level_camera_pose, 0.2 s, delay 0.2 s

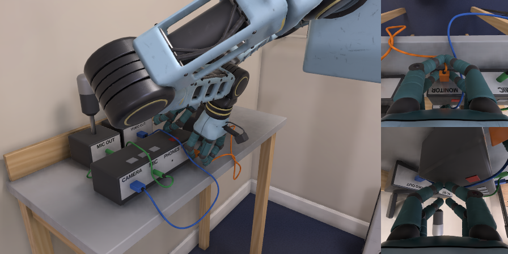R -72 315 748, -70 70 -15, 22 1 -98, 2, tips 19 -9 131, 19 8 131, -19 9 131, -19 -9 131. L 29 378 682, -24 95 19, -63 0 -78, 0, tips 19 5 131, 19 -5 131, -19 -15 131, -19 15 130. Base. Camera 417, 0 40 92, 100 0 0
R482579437430570485522501402002t500500500i500500500m500500500r500500500 L507595420476595519437500422000t500500500i500500500m500500500r500500500 B500500500

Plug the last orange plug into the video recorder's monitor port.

R482581437431571485521501402010t502500501i500507503 L505594422476595520437501422000t500472481i500538467m500540472r500462475
